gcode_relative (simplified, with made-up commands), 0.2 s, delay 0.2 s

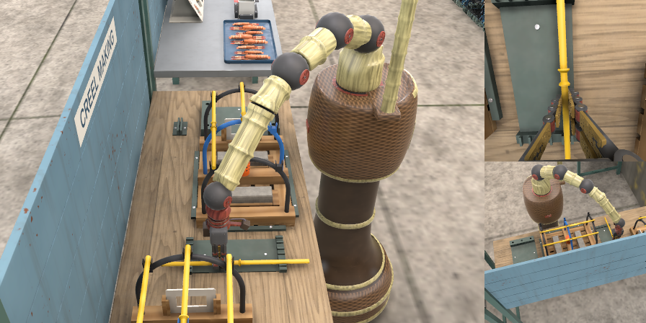R 544 551 30, -1 0 -100, 1 100 0, 13. Base. Camera 532 1703 1324, -4 -79 -61, -100 4 1

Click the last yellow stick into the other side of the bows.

G91 G1 X0.2 Y0.5 Z16.8 A0.0 B0.1 C0.2 S0.0
